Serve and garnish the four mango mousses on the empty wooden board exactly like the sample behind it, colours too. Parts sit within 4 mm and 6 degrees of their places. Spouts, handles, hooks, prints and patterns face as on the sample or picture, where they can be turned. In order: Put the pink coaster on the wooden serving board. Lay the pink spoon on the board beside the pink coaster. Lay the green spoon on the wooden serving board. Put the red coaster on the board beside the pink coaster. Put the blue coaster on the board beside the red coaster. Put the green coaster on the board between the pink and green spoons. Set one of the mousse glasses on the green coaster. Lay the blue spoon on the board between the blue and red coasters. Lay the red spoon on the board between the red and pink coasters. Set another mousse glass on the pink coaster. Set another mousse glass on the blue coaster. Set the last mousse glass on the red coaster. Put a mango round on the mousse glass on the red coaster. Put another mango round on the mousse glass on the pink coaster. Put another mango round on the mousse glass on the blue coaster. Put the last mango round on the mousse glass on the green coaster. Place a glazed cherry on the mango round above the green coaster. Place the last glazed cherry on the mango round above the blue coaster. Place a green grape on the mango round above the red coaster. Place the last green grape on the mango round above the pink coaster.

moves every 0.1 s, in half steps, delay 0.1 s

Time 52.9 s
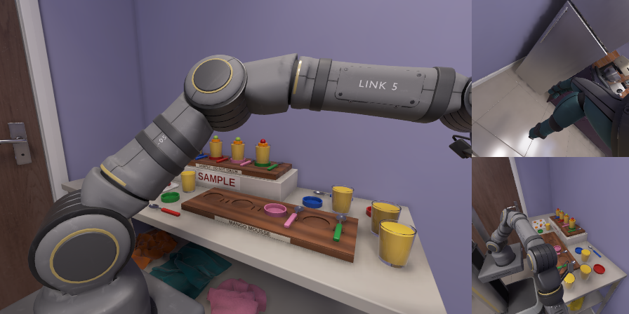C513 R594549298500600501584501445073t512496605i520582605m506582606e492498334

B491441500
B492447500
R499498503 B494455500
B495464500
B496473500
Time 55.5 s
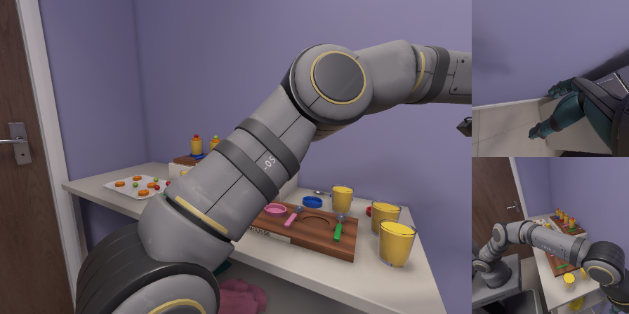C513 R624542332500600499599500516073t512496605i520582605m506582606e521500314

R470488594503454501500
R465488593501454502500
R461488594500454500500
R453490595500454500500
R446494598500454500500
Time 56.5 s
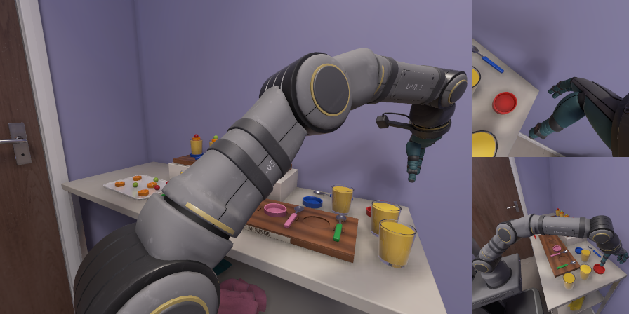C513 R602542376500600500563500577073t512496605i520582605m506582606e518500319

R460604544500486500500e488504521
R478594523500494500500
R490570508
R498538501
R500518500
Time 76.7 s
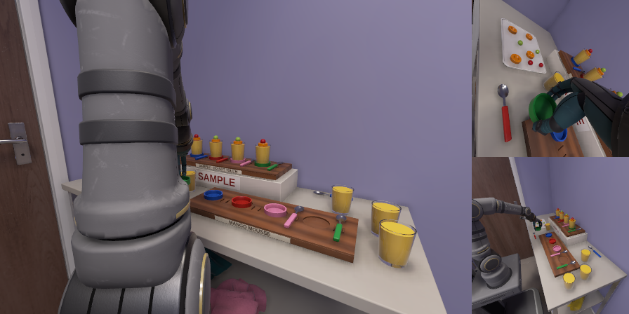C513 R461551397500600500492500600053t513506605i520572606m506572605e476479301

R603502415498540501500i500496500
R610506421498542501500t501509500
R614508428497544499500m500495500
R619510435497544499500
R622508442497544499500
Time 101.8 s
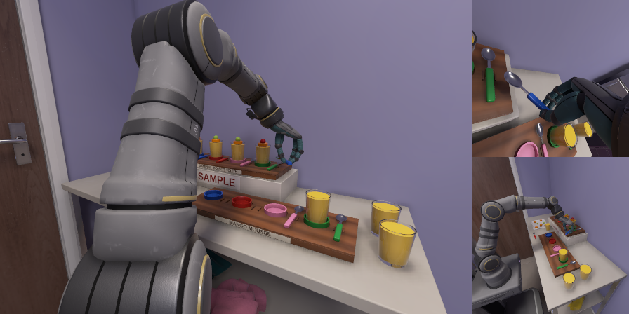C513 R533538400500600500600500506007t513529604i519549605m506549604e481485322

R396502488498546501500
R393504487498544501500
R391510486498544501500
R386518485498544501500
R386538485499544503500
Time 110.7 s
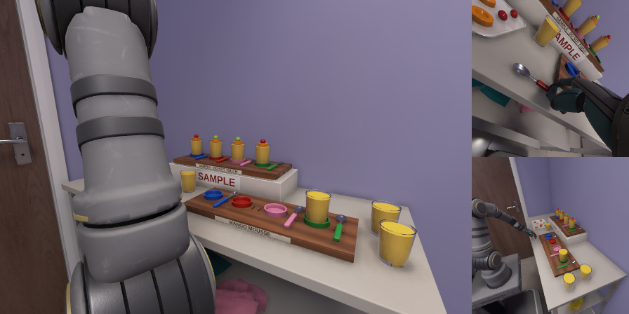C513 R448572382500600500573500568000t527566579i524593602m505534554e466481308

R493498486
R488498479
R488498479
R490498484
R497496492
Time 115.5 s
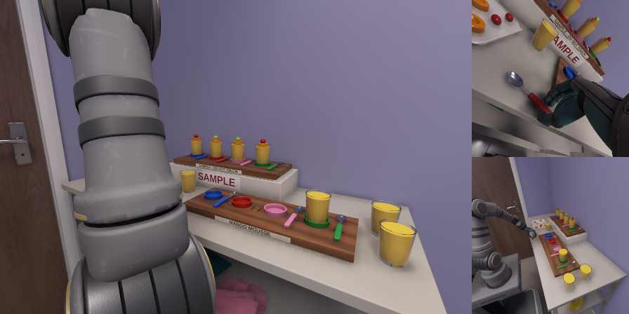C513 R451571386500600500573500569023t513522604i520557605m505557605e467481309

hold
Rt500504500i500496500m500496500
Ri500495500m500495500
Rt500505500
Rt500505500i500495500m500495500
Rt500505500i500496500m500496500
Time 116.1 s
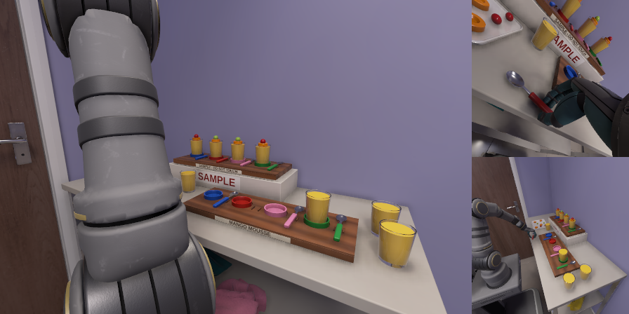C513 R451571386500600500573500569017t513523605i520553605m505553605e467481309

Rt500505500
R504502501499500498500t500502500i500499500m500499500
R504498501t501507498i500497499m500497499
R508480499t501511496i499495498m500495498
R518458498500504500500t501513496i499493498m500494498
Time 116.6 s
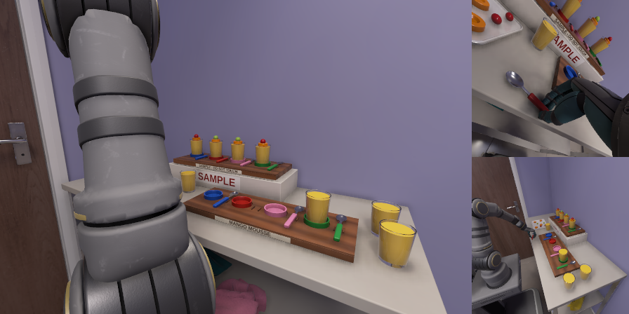C513 R451571386500600500573500569010t513526605i520549605m505549605e467481309

R545438497500518500500
R574432493500534500500
R595442492500554500500
R605460490500566500500t501510497i499495498
R603478491498574501500t501509497
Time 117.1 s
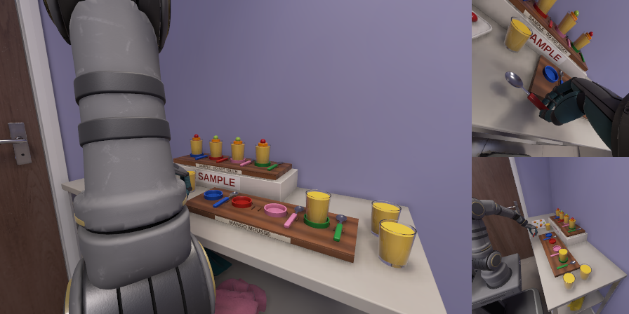C513 R462559385500600500584500554007t513528604i520548605m506548605e471479303

R601488492500576500500t501508498m499496498
R597494491499578498500i499496499
R597498491499576498500
R599502491499576498500
R603504491500576500500
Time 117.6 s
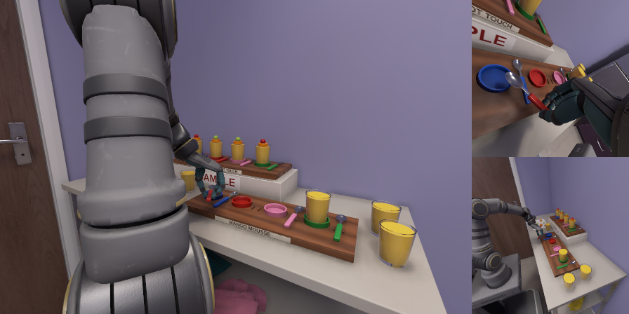C513 R484556383500600500600500498008t513528604i520548605m505548605e472480309

R605512490500572500500t500508498e498518549
R603518491500562500500t500507498
R578526493500542500500m500497499
R551526495i499497499
R525520498t501506498
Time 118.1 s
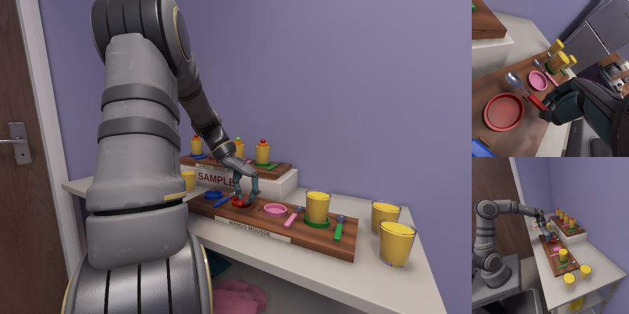C513 R506559381500600500586500449008t513527604i520548605m505548605e472484319

hold
hold
hold
Rt500508498i500496498m500497498
Rt500509498m500496498
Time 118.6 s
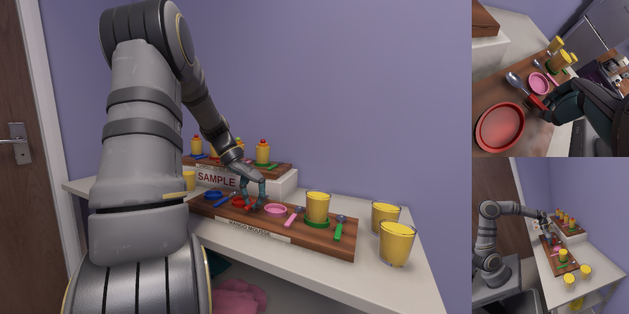C513 R509562381500600500585500447008t513527604i519548605m505548605e473485321

Ri499495498
R502500499500502500500t501510497
hold
hold
R502504499500498500500t501509498
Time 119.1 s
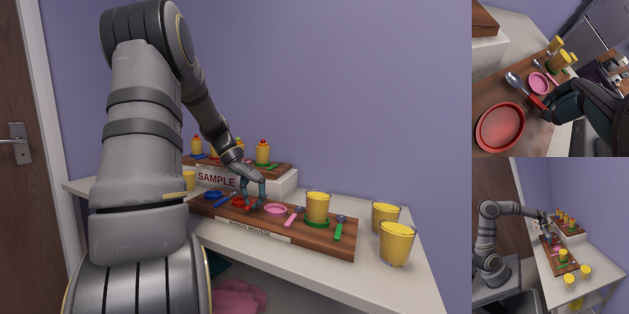C513 R509562381500600500585500447007t513528604i519548605m505548605e473485321

R504510501502496499500
R504516501
R504518501500498500500i500496499
R504516499t501508498
R502510499t500507498m500497499
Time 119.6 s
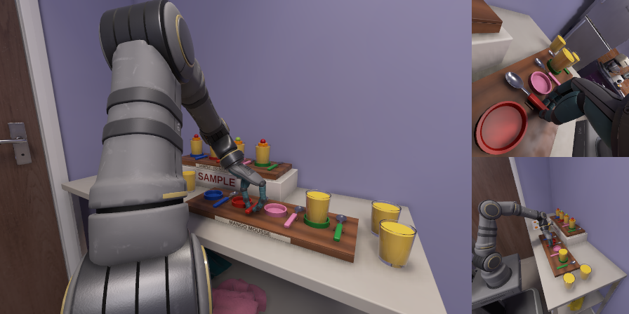C513 R509564381500600500585500448008t513528605i520548605m505548605e473485322

R502506499t500505498i499497499
Rm500498499
Rt500504499i500498499
Rt500505499
Rt501508498i500496499m500496498
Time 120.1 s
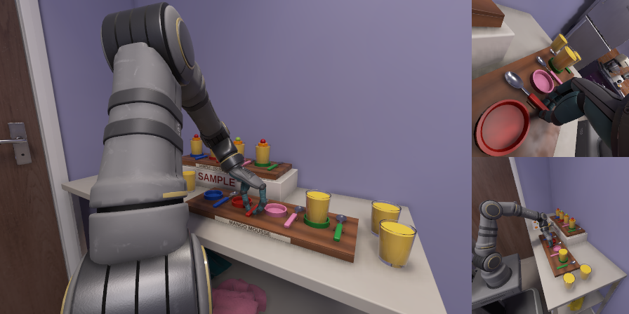C513 R509566381500600500585500448008t512527604i520548605m505548605e473486322

Rt501507498i499497499m500497498
Rt500502500i499499500m500499500
Rt500499500i500501500m500501500
Rt500498500i500502500m500502500
Rt500498500i500502500m500502500
Rt500497500i500503500m500503500
Rt500494500i500507500m500507500
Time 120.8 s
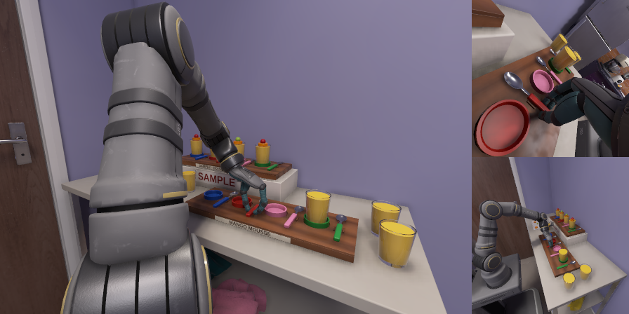C513 R509566381500600500586500448012t512525605i520550605m506550605e473486322

R502498499t500492500i500507500m500507500
R502492499
R504474494t500498500i500503500m500503500
R510456486t500501500
R523438462502504499500t500502500
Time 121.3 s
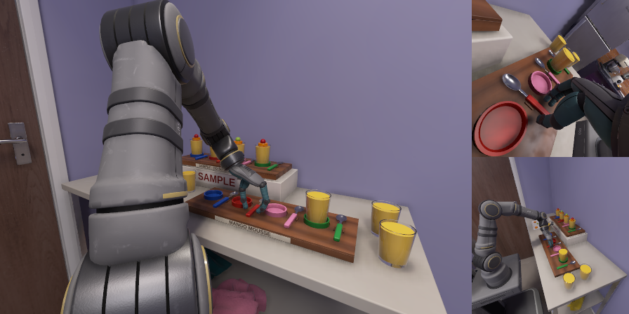C513 R510563380500600500586500448027t512518605i520558605m506558605e473485321

R537430438500508500500
R553436417500516500500
R565450409500520500500
R578466409500526500500
R585476410498528501500
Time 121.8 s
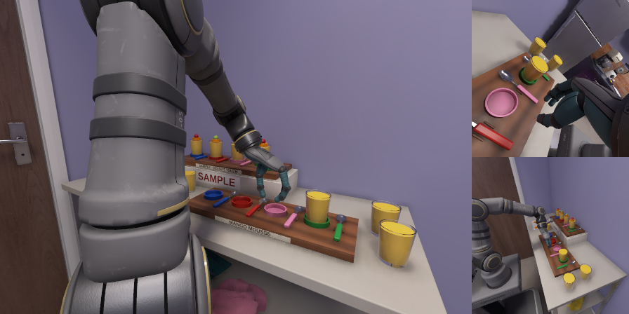C513 R520550365500600501580500440025t512520605i520558605m506558605e477480307

R594484418498530501500
R600488424498532501500
R609490436500532500500
R614490445499530498500
R617492454499528498500
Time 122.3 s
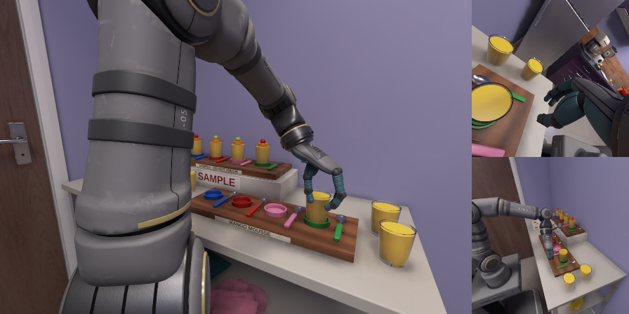C513 R542547348499600501563501423025t512520605i520558605m506558605e481479302

R621496464499526498500
R620504474500522500500
R610514482500518500500
R584522491499512498500
R554526496
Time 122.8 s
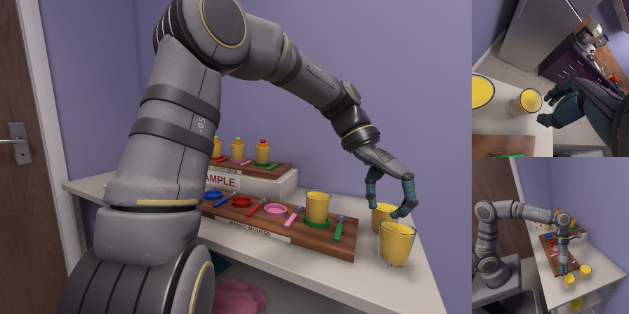C513 R567547341499600500548501412025t512520605i520558605m506558605e488484317

R527518499
hold
hold
hold
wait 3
R499500503
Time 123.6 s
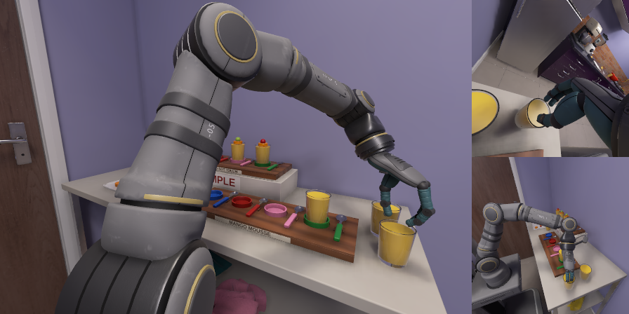C513 R572550340500600500547500412025t512520605i520558605m506558605e492487322

hold
hold
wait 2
R500500500501500502500t500495500i500506500m500505500
Rt500490500i500511500m500511500
Rt500484500i500516500m500516500
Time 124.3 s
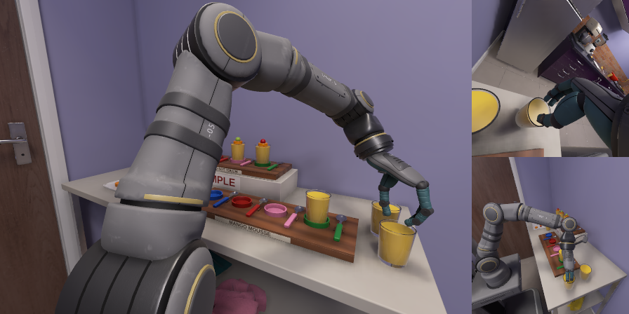C513 R572550341500600500547500412027t512519605i520559605m506559605e492487322

R502500499t500484500i500516500m500516500
hold
hold
R500504500
R499512498
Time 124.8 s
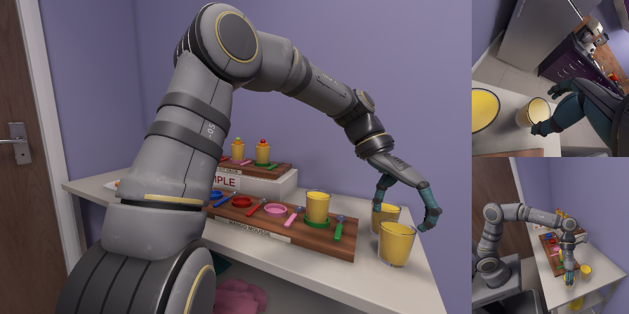C513 R572550341500600500547501412064t512501605i520578605m506578605e492487322

R499522498
R500528500
R500530500
R500530500
R500526500
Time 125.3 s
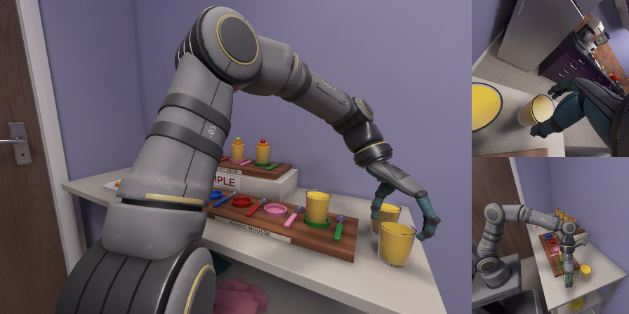C513 R572555340500600500547500412065t512500605i520578605m506578605e492488323

R500518500
R500510500
hold
hold
hold
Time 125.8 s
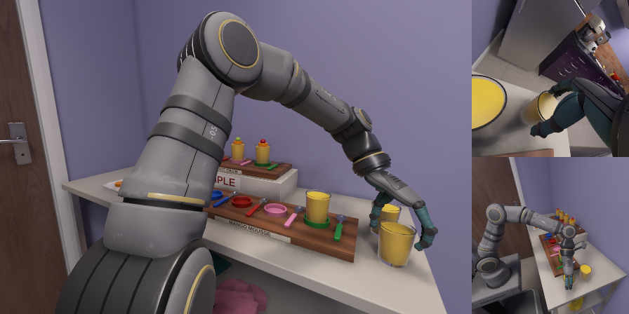C513 R572559340500600500547500412065t512500605i520578605m506578605e493489324

Rt501501500i500497500m500497500
Rt501507500i500492500m500491500
Rt500510500i500488500m500489500
Rt500510500i500495500m500495500
Rt500503500i500495500m499500500
Rt500503500i500498500m500498500
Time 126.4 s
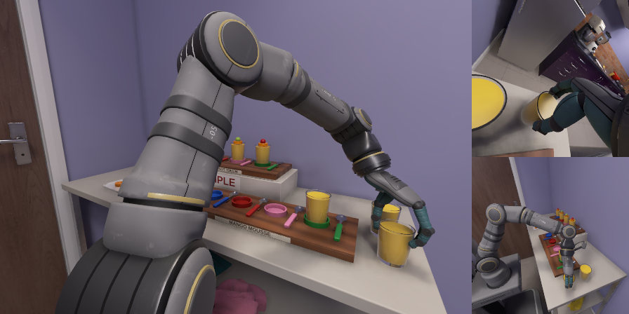C513 R572559340500600500547500412050t513507605i520570605m506570605e493489324

Rt501512499i499493500m500492499
R502498499t501522497i499489499m500488498
R500494500t502524496i499488498m500488497
R498486501t502525495i499486498m499487497
R485464499
R464444496t501522496i498487498
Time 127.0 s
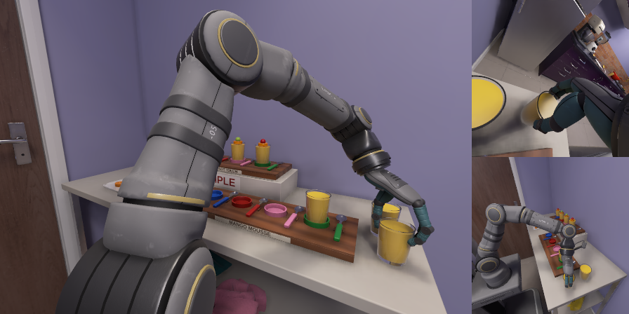C513 R572558340500600500547500412046t513509605i521568605m505568605e493488324

R432434494499494498500t501520497i498488499m500489498
R405438495500488500500t501518498i499490499m500491498
R385452505498480501500t501516498i499491499m501492498
R378464516498474501500t500514499i499492499m501493499
R379478536498470501500t500513499i499493499
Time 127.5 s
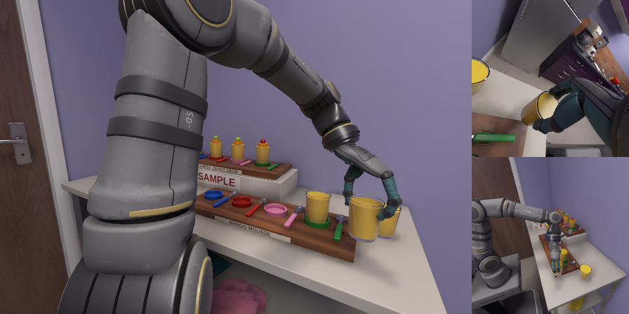C513 R553545340500600500554500416047t513508605i520568605m505568605e484481309

R385484553501466502500
R400492576499464503500t501515499
R415496596499464503500t501518498i499492499m500492498
R436500612498466501500t501519497i499491499
R454504620500470500500m500491498
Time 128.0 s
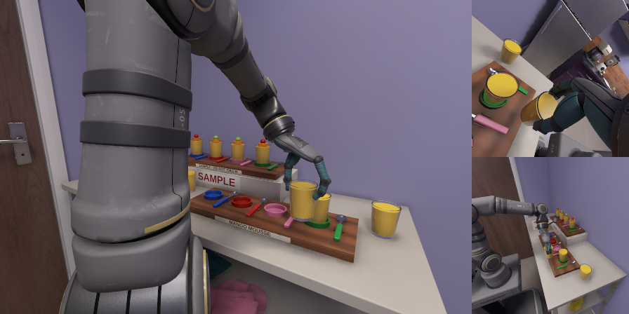C513 R530542355500600499574499433047t513508605i520568605m506568605e481478299

R471510623501476502500
R484516616501480502500t501517498m500492498
R494524591
R500526559502494499500t501515499i499493500m500493499
R502518529t501514499
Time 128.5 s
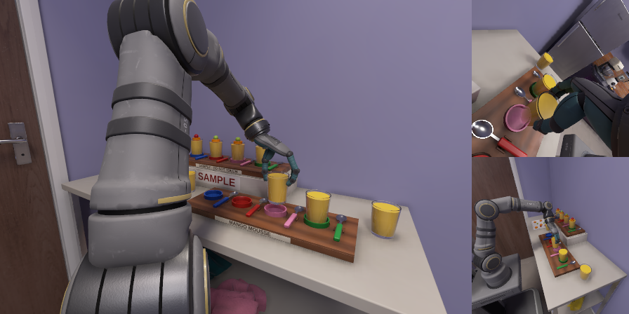C513 R524546380500600499584500446047t513508604i520568605m506568605e477483318

R503508509
Rt501515499i499492499
hold
hold
Rt502517498m500492498
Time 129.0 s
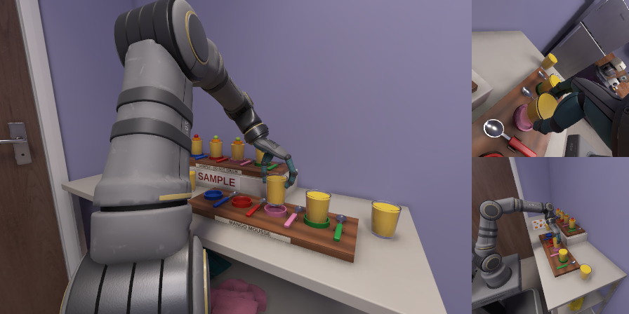C513 R525548382500600500584500446047t513508605i520568606m506568605e477485321

hold
Rt502518498i499492499
R504498499t501518498
hold
hold
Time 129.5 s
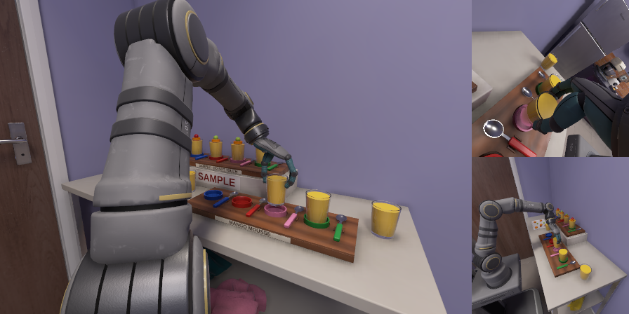C513 R525548382500600500584500446047t513508605i520568606m506568605e477485321

hold
R499506498
R499514498501498502500
R499522498
R501524497
R501522497
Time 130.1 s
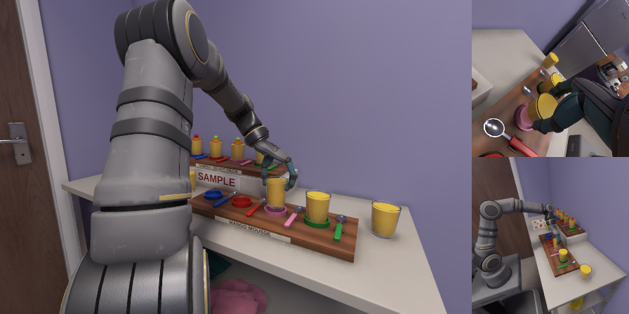C513 R525550382500600500585500447047t513508605i520568606m506568605e477485321

R501518497
hold
hold
hold
hold
Rt500509499i500496499m500496499
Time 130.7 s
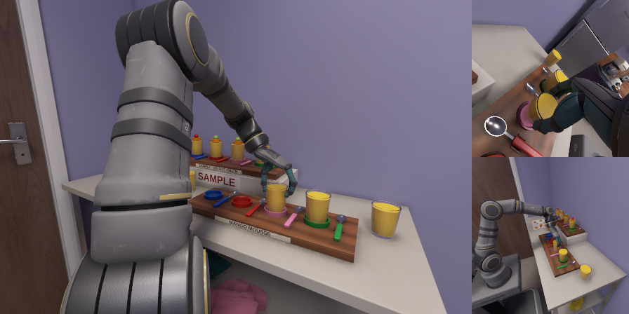C513 R525554382499600500585500447047t513508605i520568606m506568605e477485322

R502500499501500497500t500501500i500499500m500499500
Rt500499500i500501500m500501500
Rt500498500i500502500m500502500
Rt500498500i500502500m500502500
R502496499t500498500i500503500m500503500
R502482499t500493500i500509500m500509500
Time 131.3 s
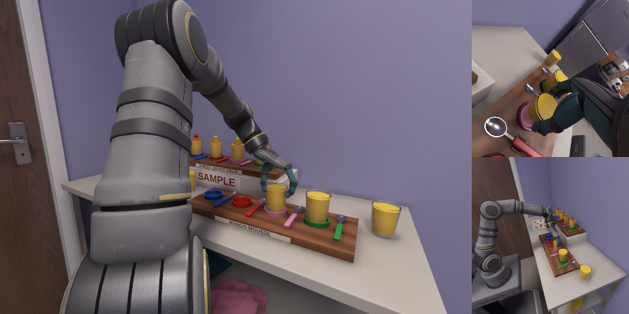C513 R525554382501600501585500447052t513505604i520570605m506570605e477485322

R504462499t500492500i500510500m500510500
R511430496t500494500
R525408491
R555418483
R585446472
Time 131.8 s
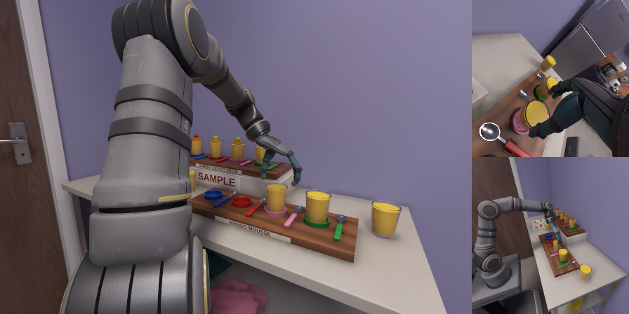C513 R526543381501600501585500447070t513497605i520580605m506580605e478484319

R611482465
R622504461
R626518460
R626522460
R624526460500500500500
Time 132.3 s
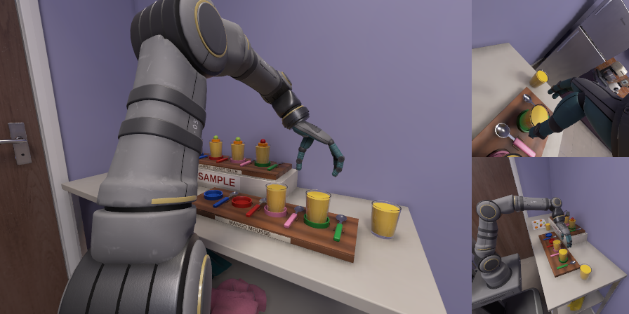C513 R549538374500600500585500447070t513497605i520580605m506580605e483484319

R624528460e539524533
R618534460
R608538464
R580540474
R552538484
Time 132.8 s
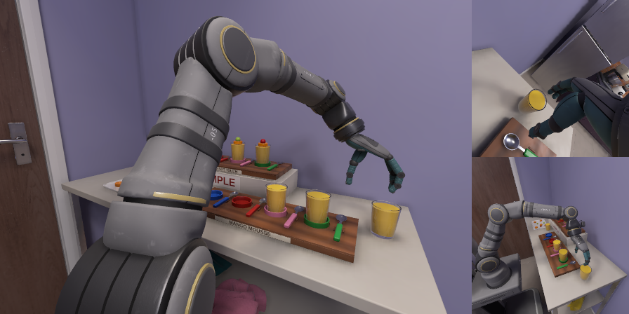C513 R576545365500600500585500447070t513497605i520580605m506580605e493490326

R523526494
hold
hold
hold
hold
hold
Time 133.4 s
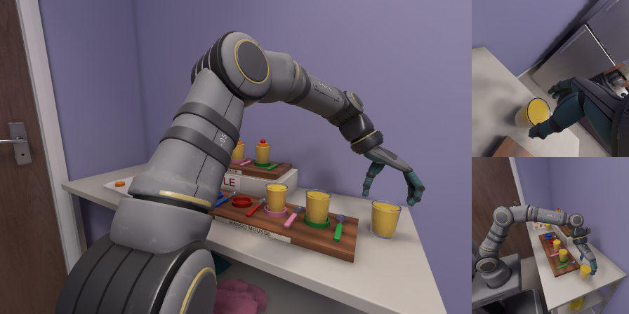C513 R583550363500600500585500447070t513497605i520580605m506580605e496492328

R500504500t500503500i500498500m500498500
R500512500498500501500t500504501
R498520501t499502500
R498528501t499505500i500498500m500498500
R500532500t500509501i499496501m500495500
R500532500t500499500i499500500m500501500
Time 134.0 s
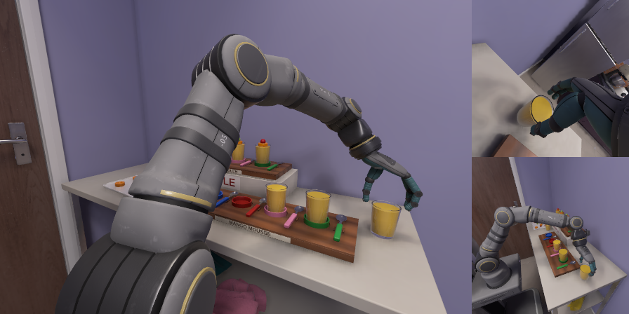C513 R582554363500600500585500447063t513502605i520578605m506578605e496493329

R500524500i500501500m500502500
R500518500m500503500
hold
hold
hold
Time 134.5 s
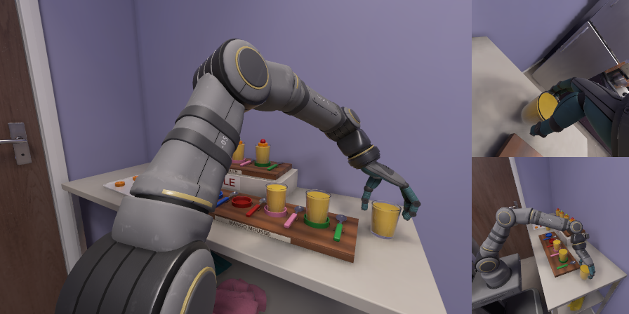C513 R582559363500600500585500447065t513500605i520578606m506579605e497494330

Rt500501500i500498500m500497500
R502500499502500499500t500506500i500493500m500492500
Rt500510500i500489500m500488500
Rm500495500
Rt500507500i500496500m500495500
Rt500501500i500499500
Rt501511499i499495499m500493498
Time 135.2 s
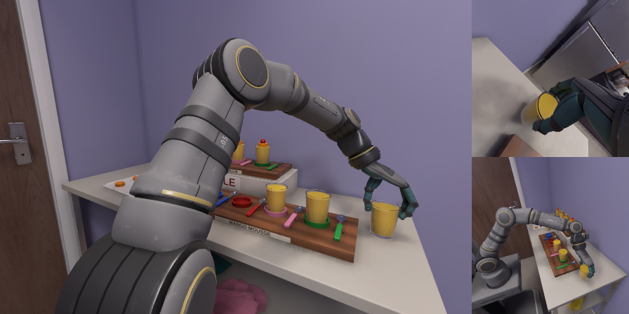C513 R582559363500600500585500447050t513507605i520569606m506570606e497494330

Rt501520497i499490498m500489497
R500496500t501524496i499489498m499488497
R500490500t501525495i499487498m499487497
R498468501t501524496
R494444502t501522497
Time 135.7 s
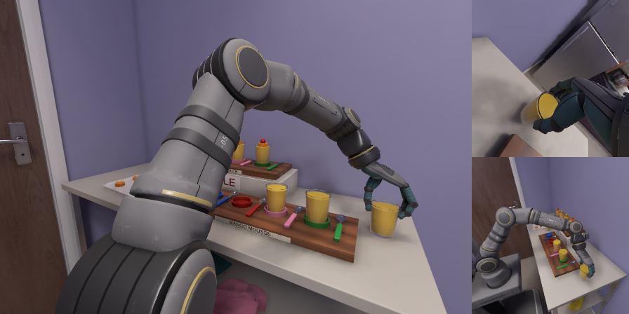C513 R582559363500600500585500447046t513509605i520568605m505568605e497494330

R481414507t501520497i499489499m500489498
R467396514500498500500t501518497i499490499m501490498
R445394526500492500500t500516498i499491500m501491499
R425406535500484500500t500515499i499492500m500492499
R405428542498480501500t500515499
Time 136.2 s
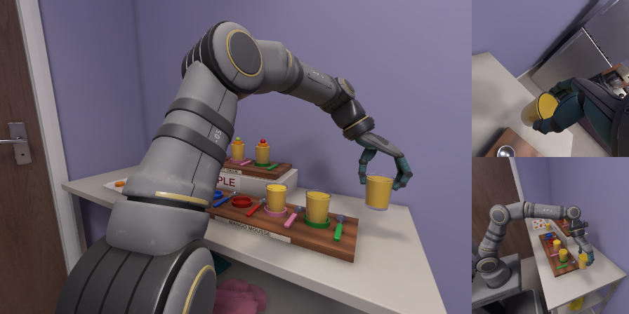C513 R577541365501600501586500448047t513508605i520568605m505568605e493490326

R394448548500476500500t500514499i499493499
R386470551500474500500t501517498i499492499
R385482553500472500500t501518498m500491498
R381488555499472503500t501519498i499491499
R383490554499472503500
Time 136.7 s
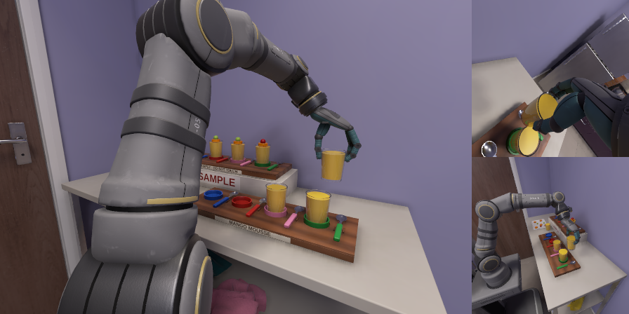C513 R553530376501600501594499465047t512508605i520567605m505567605e483483318

R381492555501470502500
R383492554500470500500
R381492555500468500500
R383492554500470500500
R383492554501470502500
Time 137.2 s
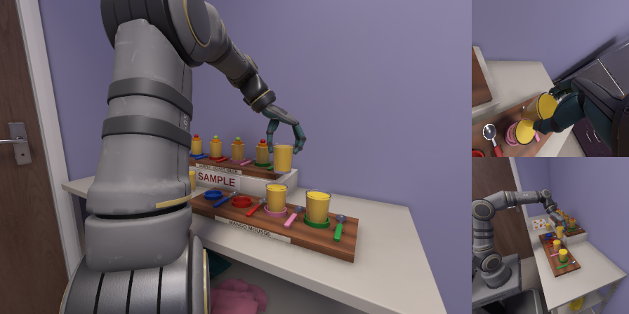C513 R527528389501600500599499488047t512508605i520567605m505567605e478482314

R383492554501470502500
R383498554499472503500
R383508554498474501500
R389528552500476500500
R398548547500478500500
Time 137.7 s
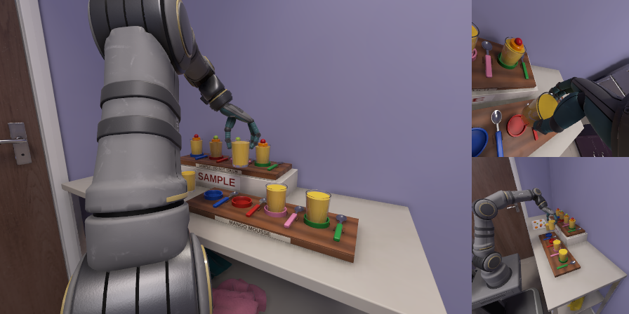C513 R500527401500600500599500510047t512508605i520567605m505567605e473483317

R418574538501484502500
R440588528501490502500
R467582516
R487562507
R498534501
